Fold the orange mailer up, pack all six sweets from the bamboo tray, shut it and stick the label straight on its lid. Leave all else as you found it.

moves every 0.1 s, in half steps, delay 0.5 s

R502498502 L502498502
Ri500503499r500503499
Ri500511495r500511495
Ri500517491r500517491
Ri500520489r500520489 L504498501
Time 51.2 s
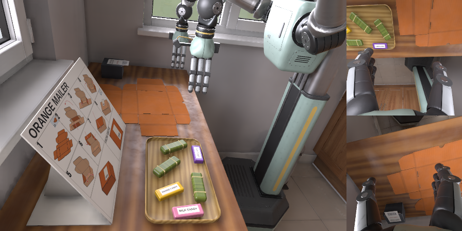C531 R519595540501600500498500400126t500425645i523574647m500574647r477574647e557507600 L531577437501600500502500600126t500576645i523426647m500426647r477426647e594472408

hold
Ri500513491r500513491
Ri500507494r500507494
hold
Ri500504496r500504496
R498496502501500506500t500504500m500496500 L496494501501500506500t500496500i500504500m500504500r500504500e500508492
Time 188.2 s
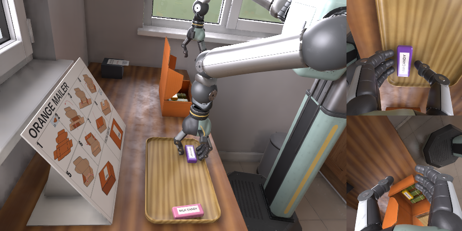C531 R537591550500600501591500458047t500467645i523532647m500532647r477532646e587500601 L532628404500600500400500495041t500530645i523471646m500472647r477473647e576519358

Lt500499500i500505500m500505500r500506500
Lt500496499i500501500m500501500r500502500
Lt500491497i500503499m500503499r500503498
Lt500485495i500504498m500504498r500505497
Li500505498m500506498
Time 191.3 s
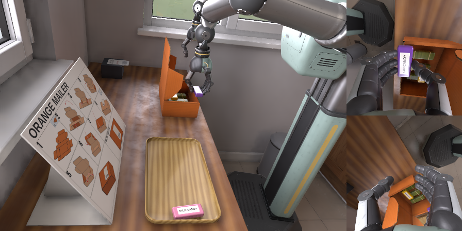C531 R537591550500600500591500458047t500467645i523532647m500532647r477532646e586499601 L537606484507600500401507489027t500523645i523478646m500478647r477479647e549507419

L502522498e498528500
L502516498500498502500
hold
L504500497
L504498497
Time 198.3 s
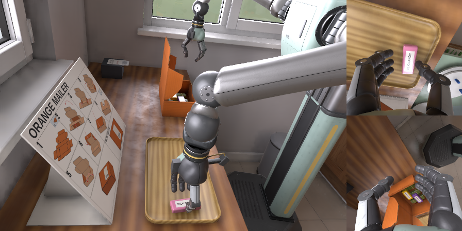C531 R537591550500600501591500458047t500467645i523532647m500532647r477532646e586500601 L524626355500600500522500402047t500534645i523468647m500468647r477468647e590520347

hold
hold
hold
hold
L501496504
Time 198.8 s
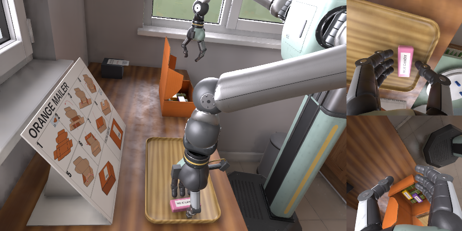C531 R537591549500600501591500458047t500467645i523532647m500532647r477532646e586499601 L525629353500600500522500403047t500534645i523468647m500468647r477468647e590521347

hold
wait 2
Lt500497500i500504500m500504500r500504500
Lt500495500i500505500m500506500r500506500
Li500505500
Lt500495500i500505500m500506500r500506500
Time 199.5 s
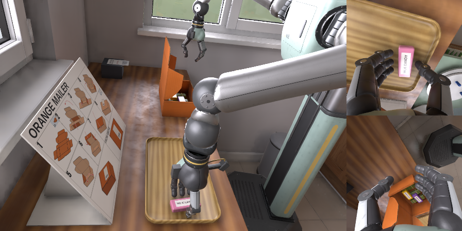C531 R537591550500600501591500458047t500467645i523532647m500532647r477532646e586500601 L525628353500600500522500403047t500534645i523468647m500468647r477468647e590521347

Lt500495500i500505500m500506500r500506500
Lt500495500i500505500m500506500r500506500
Lt500495500i500505500m500506500r500506500
Lt500495500i500505500m500506500r500506500
Lt500501500i500505500m500501500r500502500
Lt500499500i500501500m500502499r500502499
L502498502t500493498i500502499m500504498r500504498
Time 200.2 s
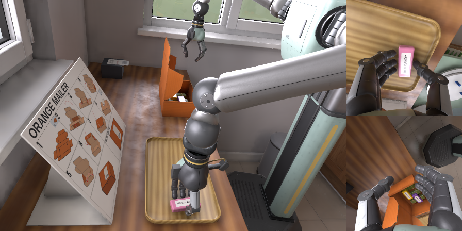C531 R537591550500600501591500458047t500467645i523532647m500532647r477532646e586499601 L525628353500600500522500403033t500527645i523475647m500477647r477477647e590521347

Lt500487496i500503498m500506498r500506498
Lt500484495i500506498m500507498r500507498
Lm500507498
Lt500486496m500508498r500507498
hold
Lt500487496
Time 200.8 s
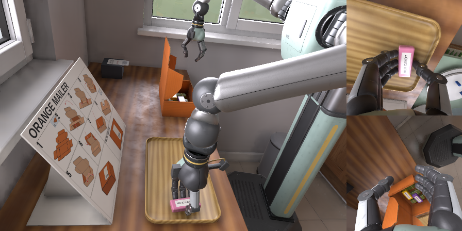C531 R537591550500600501591500458047t500467645i523532647m500532647r477532646e586500601 L525628353500600500522500403028t500526645i523479647m500480647r477481647e590521347

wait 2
L503476508
L505454517
L507440548
L513438581e498476502
L515448607500502500500e487478508
L515464617500504500500e475480517
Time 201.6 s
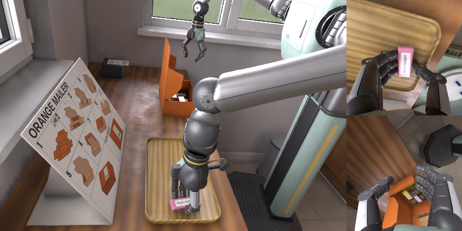C531 R537591549500600501591500458047t500467645i523532647m500532647r477532646e586500601 L525628353500600500522500403027t500525645i523479646m500480647r477481647e591520347

L516476623
L518482623
L520486622502502498500
L522488622
L524488624502502500500e442486551
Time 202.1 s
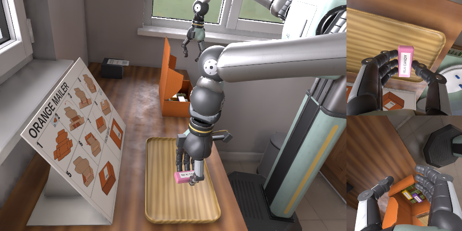C531 R538590550500600501591500458047t500467645i523532647m500532647r477532646e586499601 L527614372499600500521500402027t500525645i523479646m500480647r477481647e590515347

L529486625500502500500
L531482625500502500500e438482564
L534484620502502500500e442470571
L539482617502504500500e443472581
L541480617e447484581
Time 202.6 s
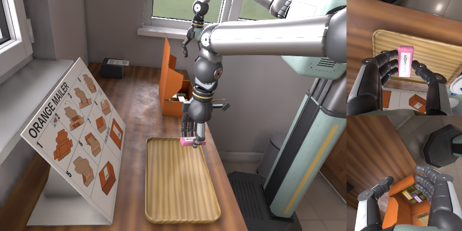C531 R537591550500600501591500458047t500467645i523532647m500532647r477532646e587500601 L532610406500600500520500402027t500525645i523479646m500480647r477481647e577512357

L539480617502502500500e451486588
L535482618e456468605
L522486620502504500500e460470619
L501490618500504500500e466488616
L473498612e473504610
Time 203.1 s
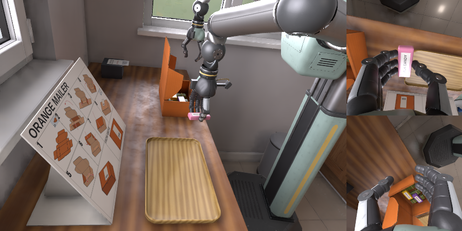C531 R537591550500600501591500458047t500467645i523532647m500532647r477532646e586499601 L541606439500600500517500401027t500525645i523479646m500480647r477481647e561506378

L446506605502504500500e481512607
L426516588e487522596
L418526574502504500500e492528591
L427544560e494540582
L447552542e497550562
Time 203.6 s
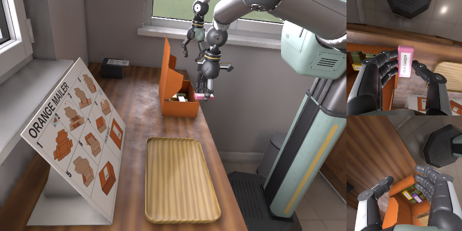C531 R537591550500600501591500458047t500467645i523532647m500532647r477532646e586499601 L545602472500600499515499401027t500525645i523479646m500480647r477481647e551501409

L469550522e498546537
L487538506
L498526498
L500516498
L502508498500500502500
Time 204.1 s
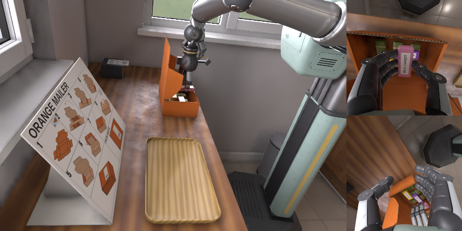C531 R537591550500600500591500458047t500467645i523532647m500532647r477532646e586499601 L524612495501600500512500401027t500525645i523479646m500480647r477481647e549510432

hold
hold
hold
hold
hold
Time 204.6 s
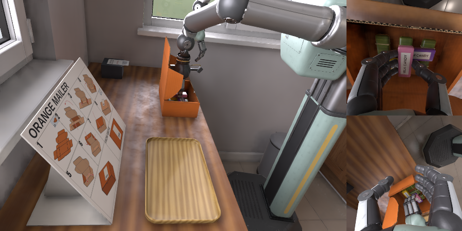C531 R537591550500600500591500458047t500467645i523532647m500532647r477532646e587500601 L522619497500600500512500401027t500525645i523479646m500480647r477481647e549515435

L501498496
L501498494
hold
hold
hold
Rt500503500i500496500m500496500r500497500 Lt500493498i500503499m500504499r500504499
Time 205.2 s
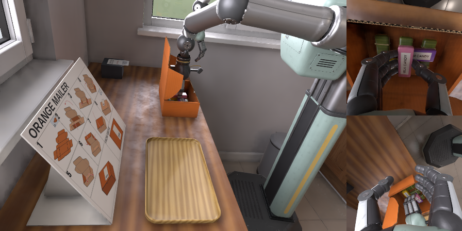C531 R537591550500600500591500458047t500467645i523532647m500532647r477532646e587500601 L522620496500600500512500401027t500525645i523479646m500480647r477481647e549515435

Rt500502500i500499500m500498500r500499500 L504496499t500499500i500501500m500501500r500501500
Rt500511498i500494499m500494499r500494499 Lt500501500i500499500m500499500r500499500
Rt500502500i500498500m500498500r500498500 L502496498i500499500
Rt500505500i500497500m500497500r500497500 L502496498t500501500i500498500m500499500r500499500
Rt500498501i500500501m500500501 L502490498m500499500r500499500
Rt500498501 L506468497t500505500i500495500m500495500r500495500
R503500495500496502500i500501500m500501500 L512442498500502500500t500509500i500492500m500490500r500489500
R504506489496474511500e512486508 L531414501500512502500t500511500i500489500m500487500r500487500
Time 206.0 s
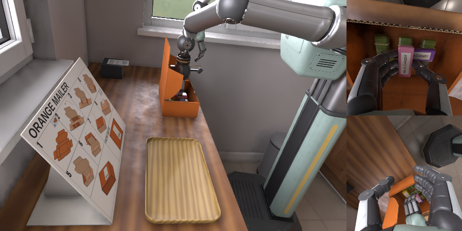C531 R537591550500600500591500458039t500472644i523529646m500528646r477529646e587500601 L522619496500600500512500401030t500526645i523478647m500479647r477479647e548515434

R505516483493452519500e524488520 L549396503498524502500t500512500i500488500m500487500r500486500
R508522476490438526500e530514533 L564392507498530502500t500512500i500488500m500488499r500487499e522410496
R508528474489434528500e534540541 L572400507496532503500t500513500i500487500m500488499r500488499e529410501
R506530475489432528500 L566394504496538503500t500513500i500487500m500488500r500488500e532414496
R503530473489434528500 L548392497496540501500t500513500i500487500m500488500r500488500e542406495
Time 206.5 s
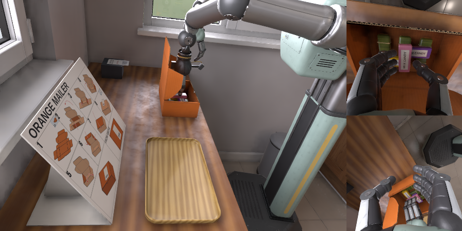C531 R537591549498600500592502462039t500471645i523528647m500528647r477528646e588499602 L524610496500600500510500401041t500532645i523472647m500473647r477473647e549507431

R503532471489434528500 L510390486496542503500t500511500i500490500m500489500r500490500e547406492
R503532471489432528500 L471390477496544503500t500506500e545422488
R503530473489432528500 L438404473498544502500e535446492
R502530475490436526500 L415420469498542502500m500499500e529462503
R502532477492450522500 L401440467496540503500r500499500
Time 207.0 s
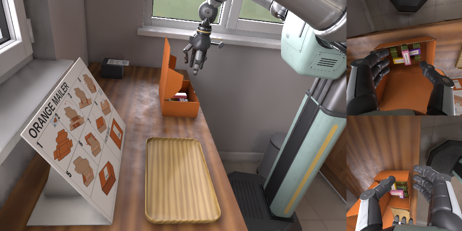C531 R538598543479596483595524518040t500471645i523528647m500528647r477528646e598506611 L540582498496600499479498402076t500548645i523454647m500455647r477455647e557482429

R503530481493464516500 L391456469497540505500
R502518489497482509500 L389472469497540507500
L393482468497540505500
R504498497500498500500 L412490473499528504500
L433494479499512504500
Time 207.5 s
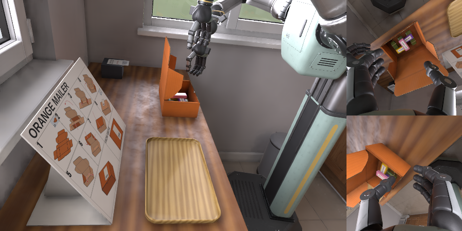C531 R538607535473587459559549564040t500471645i523528647m500528647r477528646e604515617 L526556491493600498442495418091t500555646i523447647m500446647r477447647e567467428

L465498488500504502500
hold
hold
hold
hold
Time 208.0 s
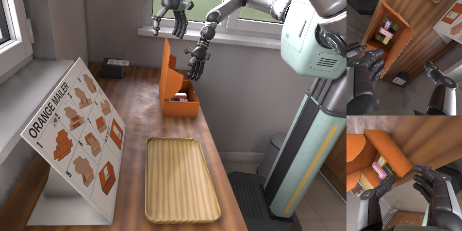C531 R538611533474585453548553570040t500471645i523528647m500528647r477528646e605517617 L498550484490600499420492440091t500555646i523447647m500446647r477446647e566470437

hold
R500498498
R500498498 L504500497
hold
hold
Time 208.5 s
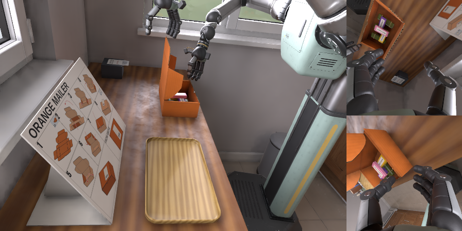C531 R539610533474585453548553570040t500471645i523528647m500528647r477528646e605517617 L495550483490599499420491441091t500555646i523447647m500446647r477446647e565471438

R502514498 L493512495
R502530498 L484526493498498502500
R500530498 L489528494
R500522498 L497520496
R502516500 L504512497
R504518499 L506508497
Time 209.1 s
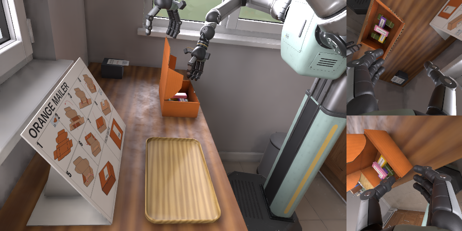C531 R538611533474585453548553570040t500471645i523528647m500528647r477528646e604518617 L495551483490599499420491441091t500555646i523447647m500446647r477446647e565472438

hold
Rt500503500
hold
Rt500505500
L502506498
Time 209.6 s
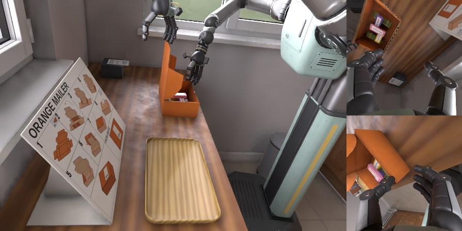C531 R538617534473584453548554569042t500468645i523528647m500528647r477528646e603520616 L493556483489599499420490440092t500555646i523447647m500446647r477446647e563474438

R502512498t500505500 L512506498499500504500
R502510498t500506500 L524506500497500509500
L541506501497500515500
Rt500507500 L555508502495500519500
R502510498t500507500 L556512504495500519500
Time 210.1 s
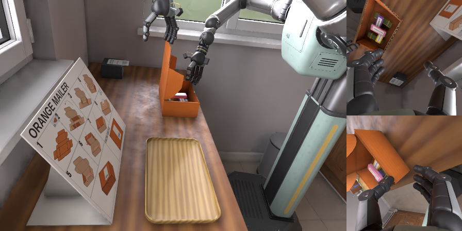C531 R538617534473583452547555569043t500468645i523528647m500528647r477528646e604521617 L493556483490599499420491440092t500555646i523447647m500446646r477446647e563475438

Rt500507500 L545516504497500519500
Rt500507500 L529520501497500519500
L516522499495500517500
Rt500507499 L511528496495496517500m500501502
L509534496497492517500
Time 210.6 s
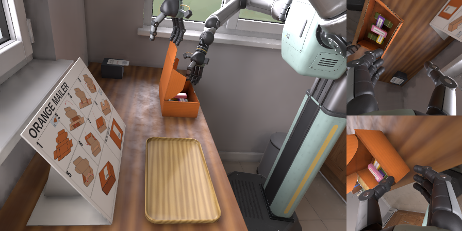C531 R538617534473583452547555569042t500469645i523528647m500528647r477528646e604520616 L502556484479598498422482441093t500555646i523447647m500445646r477446647e565469428

Rt500508499 L509538496497492519500
L514534498498494521500m500501502
L520534498496496523500
L522538500496498521500
L522542500497500515500e497506527
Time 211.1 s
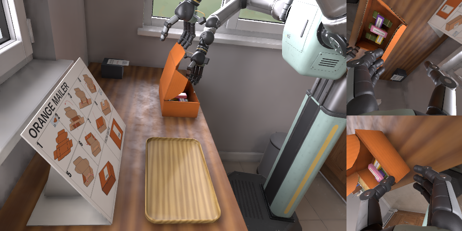C531 R538616533473583452547555569041t500469645i523528647m500528647r477528646e603520616 L509558484466594497425471440092t500555646i523447647m500446646r477446647e566467423

L522544500497502507500m500499500
Rt500508499 L529544501496504499500m500498500
L538548499498504490500
L542550498499502486500t500500499m500498499
L543550500501500484500
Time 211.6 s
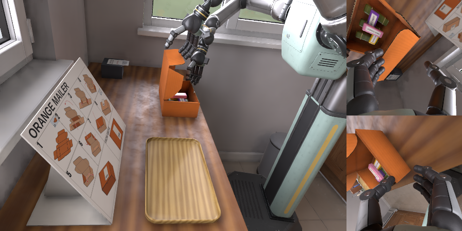C531 R538616533473583452547555569041t500470645i523528647m500528647r477528646e604520616 L514567485451587495433459438090t500555646i523447647m500448648r477446647e566468427

L539550501501498484500m500499499
Rt500508499 L532552498501496486500
L525554491506486491500t500493502e482528501
L520550488513474496500t500490503m500501500e484528499
L518536489515470505500t500492502
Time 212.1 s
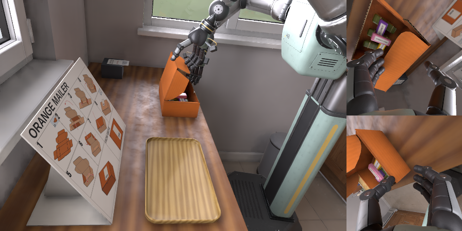C531 R538616533473583452547555569041t500470645i523528647m500528647r477528646e603520616 L523580485456590495429462440092t500556645i523447647m500446647r477446647e562474428

L519530493514472512500t500494501
Rt500508499 L514518498508484511500t500498500
L506506499503494504500t500501500
Lt500503500
hold
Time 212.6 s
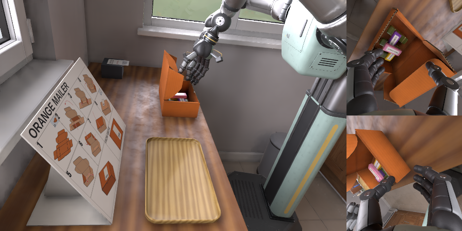C531 R538616533473583452547555569040t500470645i523528647m500528647r477528646e604520616 L530591485461592495437469429093t500556645i523447647m500446647r477446647e559480431

hold
hold
L517474495500502498500
L530446488499502496500
L523424471500504488500e526450439
